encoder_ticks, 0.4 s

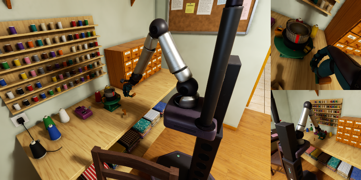R joints 8 31 -1 120 35 -12 -10, 535 -78 125, 10 13 -99, 84 -54 2, 13, tips 14 35 124, 24 62 125, 6 63 124, -10 43 56, -22 42 51. Torso joints 717. Base. Camera -26 719 708, 44 -75 -49, -88 -47 -7
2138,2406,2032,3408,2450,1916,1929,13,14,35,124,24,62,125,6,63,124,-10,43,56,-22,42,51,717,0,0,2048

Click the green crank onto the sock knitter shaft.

2229,2548,2027,3199,2388,1992,1918,0,21,60,114,20,43,119,6,53,120,-10,43,56,-22,42,51,717,0,0,2048
